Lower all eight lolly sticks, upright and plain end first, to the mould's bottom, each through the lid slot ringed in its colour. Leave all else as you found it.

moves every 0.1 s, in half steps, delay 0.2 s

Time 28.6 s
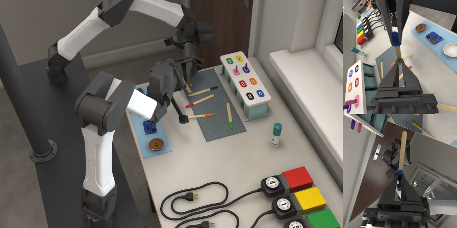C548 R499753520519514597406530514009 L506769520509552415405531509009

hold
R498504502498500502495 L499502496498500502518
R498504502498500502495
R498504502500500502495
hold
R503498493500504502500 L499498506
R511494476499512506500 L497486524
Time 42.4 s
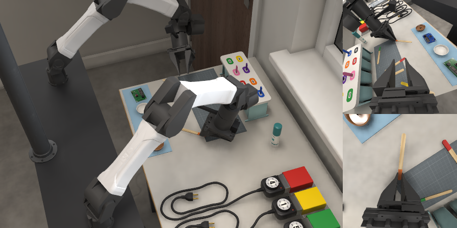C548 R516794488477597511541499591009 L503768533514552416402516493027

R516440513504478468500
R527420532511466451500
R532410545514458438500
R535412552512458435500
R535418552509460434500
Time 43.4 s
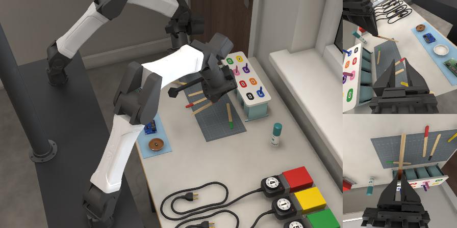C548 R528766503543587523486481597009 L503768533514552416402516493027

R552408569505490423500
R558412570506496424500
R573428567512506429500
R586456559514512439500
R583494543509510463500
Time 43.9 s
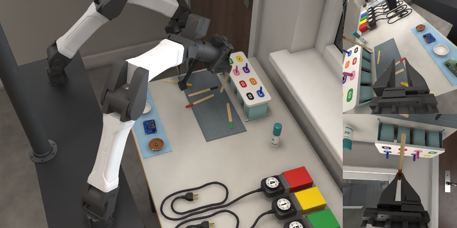C548 R539748517579553531468492594009 L503768533514552416402516493027

R568518527
R543518510499502496500
R522506502
hold
R506498499
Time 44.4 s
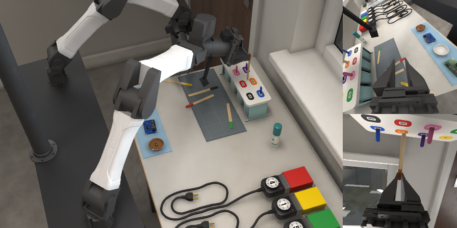C548 R556745526592526529472495596009 L503768533514552416402516493027

R508500500
R515508497
R522518494
R522524494
R517526497
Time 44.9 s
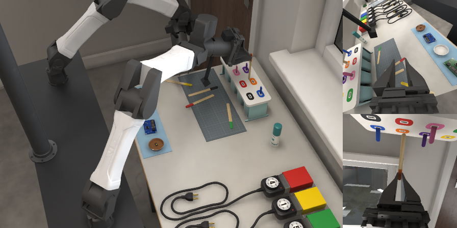C548 R557745526592526529472494596009 L503768533514552416402516493027

R510524500
R508522502498500502500
R508524502
R508528502
R506524499
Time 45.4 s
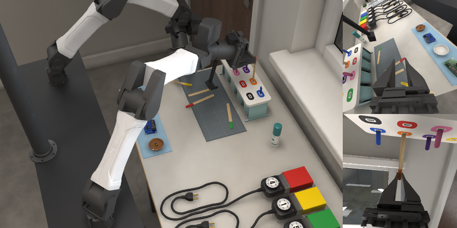C548 R560748526593525528472494596009 L503768533514552416402516493027

hold
R505506497
hold
R505508497
R500524498
R498544498500502500500
R501564494
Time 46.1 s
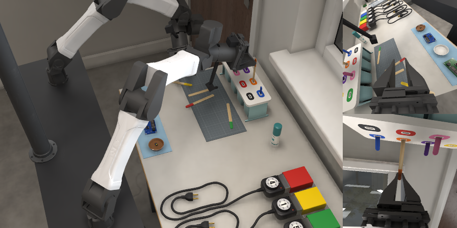C548 R560751526592526529472494596009 L503768533514552416402516493027

R501572494
R501568494
R501560494
R498550498 L500500502
R498540498
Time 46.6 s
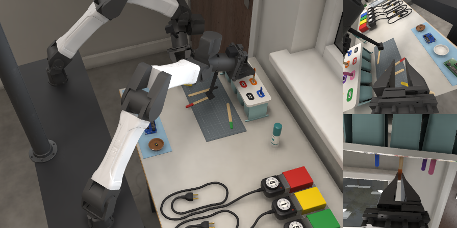C548 R560762526592526528472494596009 L503768533514552416402516493027

R503530496
R503522496498502502518
R500512498
R498506500
R498506500
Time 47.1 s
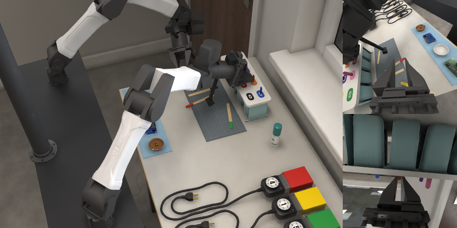C548 R560768526592526528473494596009 L503768533514552416402516493027

hold
R502506498500500500500
hold
hold
hold
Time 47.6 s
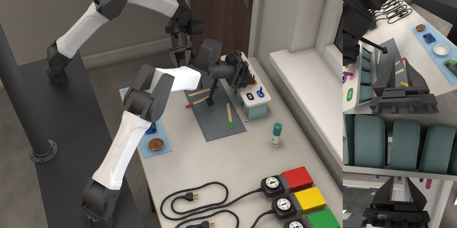C548 R560768526592526528473494596027 L503768533514552416402516493027

R477484492 L506504499512506490500
R450464482498496502500 L513510496526512481500
R417450464488474500500 L521516496542520471500
R393444451483450495500 L526516491552526465500
R379452440480432488500 L529514489558530462500
R376466435483426484500 L531514490560530463500
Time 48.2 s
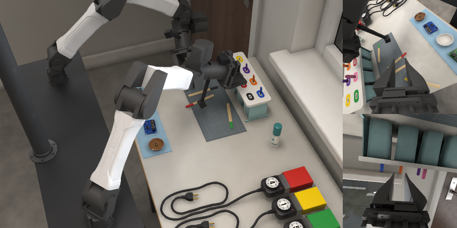C548 R549764522589529535463499593027 L506771532514565425404527505027

R370482432484424479500 L530516492562530465500
R373490429487426473500 L532516492562530465500
R376492423492430468500 L532516492563530469500
R382488426499434465500 L534516490563530469500
R396486435502446468500 L534518490565530472500
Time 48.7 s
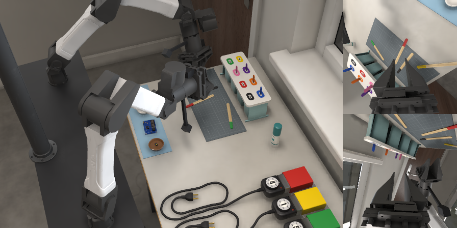C548 R521756506559523577419520556027 L512776530521589459420540545027

R420486450505460474500 L536518491564528474500
R455492471503478484500 L532520492565526478500
R480496486 L530522492565526480500
L522526494558522485500
L511530496544516492500
